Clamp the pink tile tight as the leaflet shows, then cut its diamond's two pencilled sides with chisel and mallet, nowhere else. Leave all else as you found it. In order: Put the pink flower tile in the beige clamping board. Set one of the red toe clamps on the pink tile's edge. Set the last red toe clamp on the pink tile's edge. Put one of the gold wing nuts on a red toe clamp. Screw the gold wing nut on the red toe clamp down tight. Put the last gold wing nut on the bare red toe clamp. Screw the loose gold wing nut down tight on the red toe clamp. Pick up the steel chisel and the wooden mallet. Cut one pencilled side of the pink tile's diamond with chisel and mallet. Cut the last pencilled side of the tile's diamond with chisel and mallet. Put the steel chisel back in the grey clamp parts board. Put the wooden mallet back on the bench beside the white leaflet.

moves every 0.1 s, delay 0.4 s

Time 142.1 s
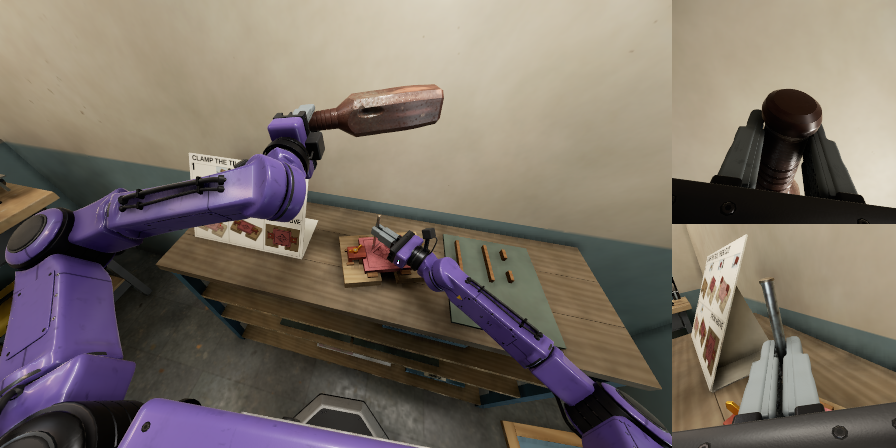C547 R530626362429498571571500571007e613622252 L488547363516498599486401501034e399569303

L485696492498501539500
L493583492499501517500
L507444494501501480500
L513344498501501472500e508450513
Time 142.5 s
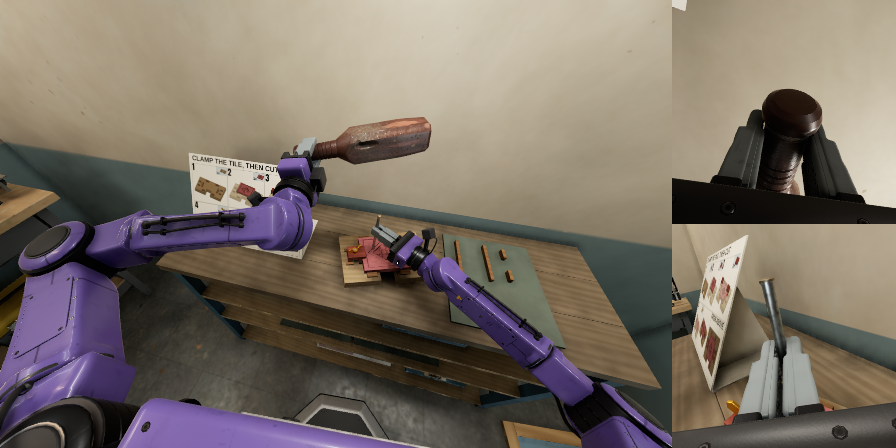C547 R530626362429498571571500571007e612622253 L488563364515496599484401498034e397576303

L511316499e511434513
Re500501500 L505417496e504472505
L499548494501501499500e497521496
L490659497499501521500e490554487
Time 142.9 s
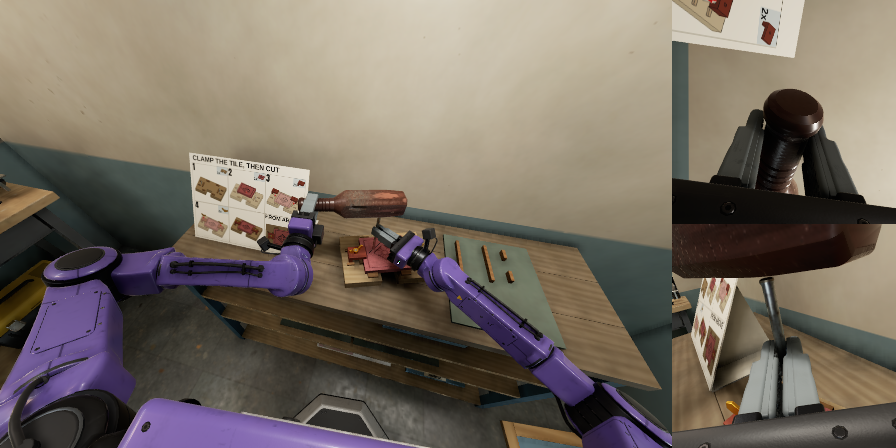C547 R530626362429498571571499571007e613622252 L487593362515498599497400499035e395589300

L484685498498501537500e491557485
L493581496499501516500e495524492
L507444495501501481500e503488504
L513344497500501473500e507450512
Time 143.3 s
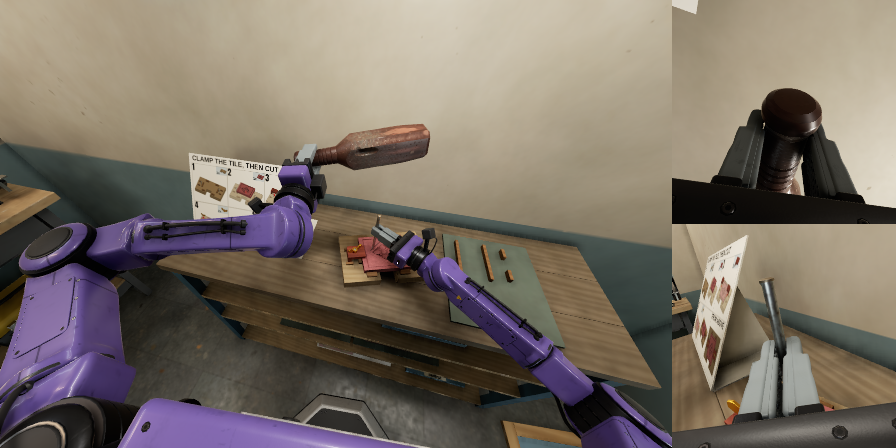C547 R530626363429498571571500571007e612622253 L488572363515496599487401498034e396577303

Re499499500 L511317498501501482500e511435513
L504418496e504470506
L499549495500501501500e497520496
L490659497498500522500e489556487
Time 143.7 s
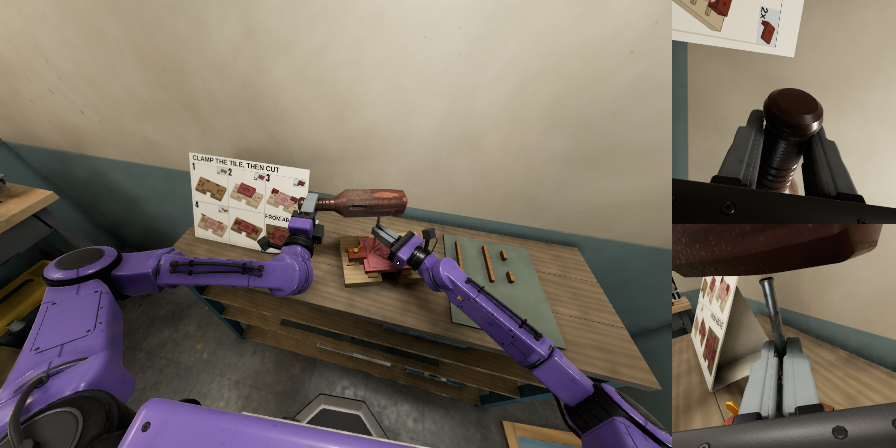C547 R530626362429498571571499571007e613622252 L487593362515498599496400498035e396589300

L484685498498501538500
L492581496499501516500
R500500499 L506444496502501481500
R499497497 L513345498500501474500e508448513
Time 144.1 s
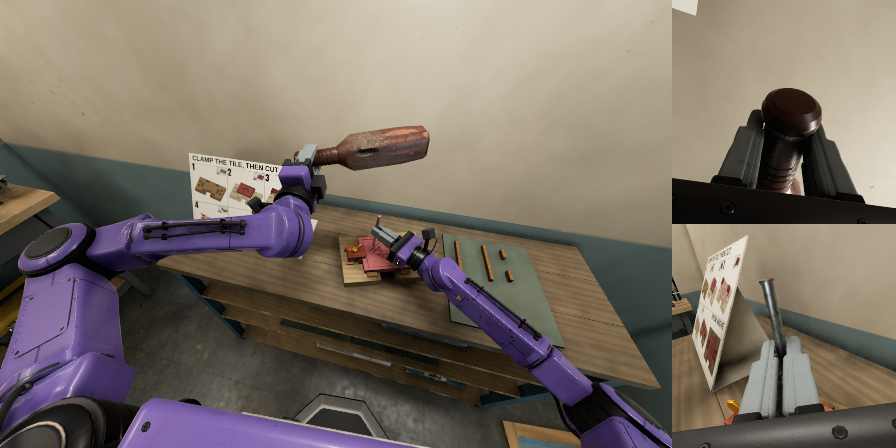C547 R530626363429497571571500571007e612622253 L488572363515497599489401498034e396577303

R497495496 L510306498e512430513
R495495494 L501349490
R492496492 L493413483
R493500493 L491466486501501496500
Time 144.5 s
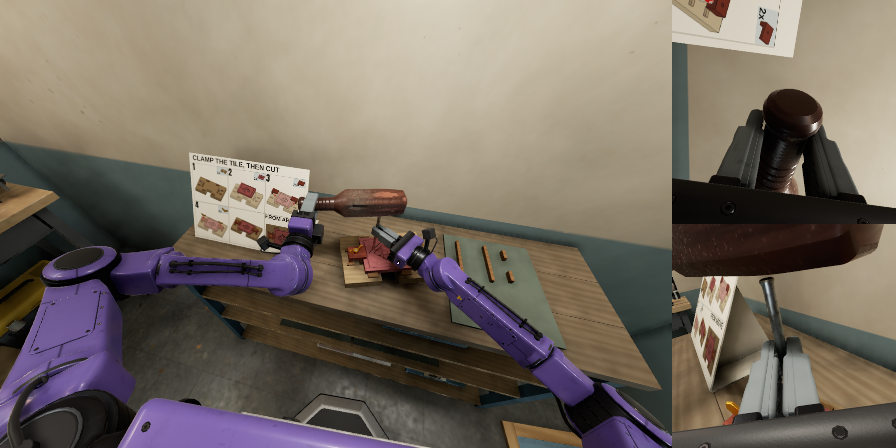C547 R530626362429498571571499571007e613622252 L487593362515498599498400498035e395588300

R495504496
hold
R500503500
hold
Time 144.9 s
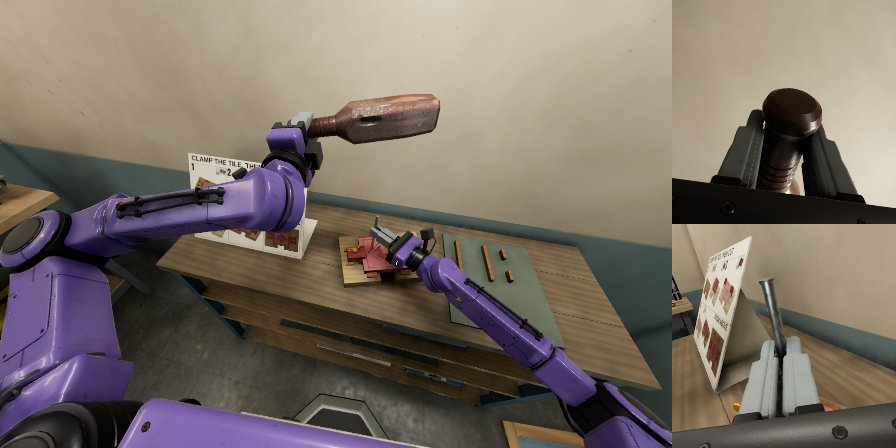C547 R528625361429498571571500571007e613621252 L487548360516497599489401499034e397570303

L500498498501500496500
hold
L499499500
hold
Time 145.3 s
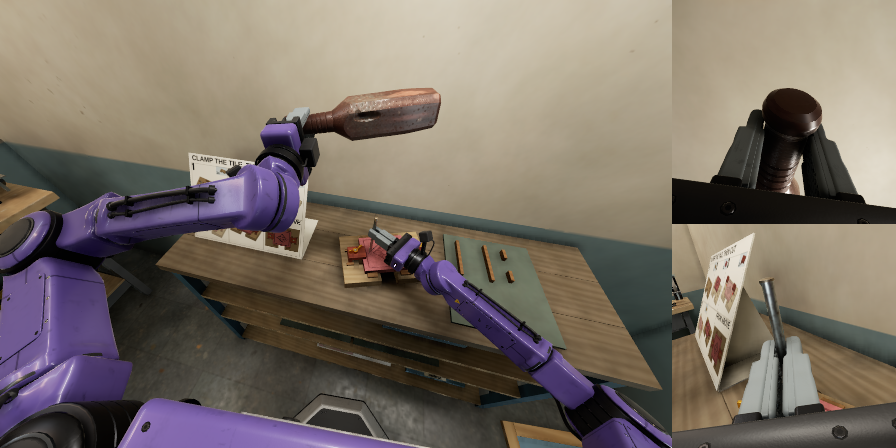C547 R527626360429498571571500571007e613622251 L486547359516496599488401498034e396569301

L500499500501500497500
hold
hold
L500498499500500497500
hold
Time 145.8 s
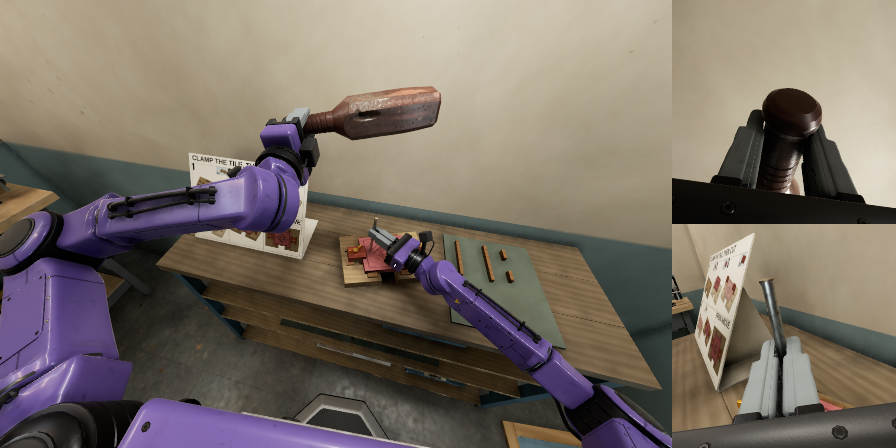C547 R527626360429498571571500571007e613623251 L486547359516496599486401498034e396569301

hold
L500498499501500497500
hold
hold
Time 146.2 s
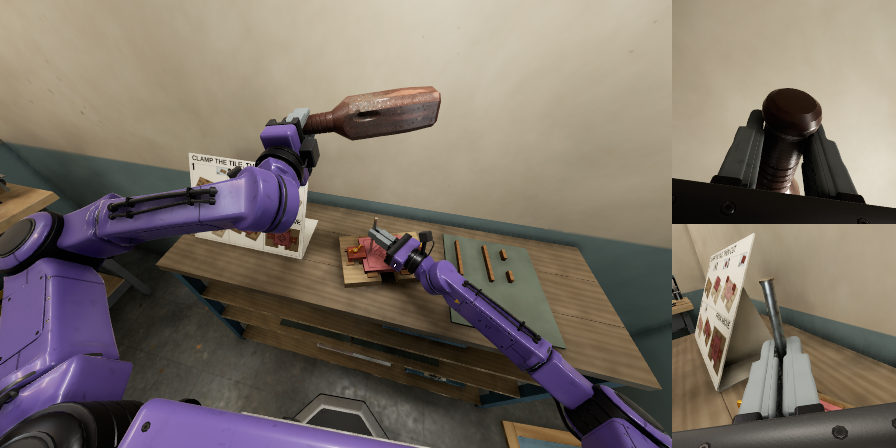C547 R527626360429498571571500571007e613623251 L486547359516496599486401498034e396569301

hold
L499564500503499497500
L498630498505499500500
L492691496503500520500e485571484
L486698493499501540500e490562483
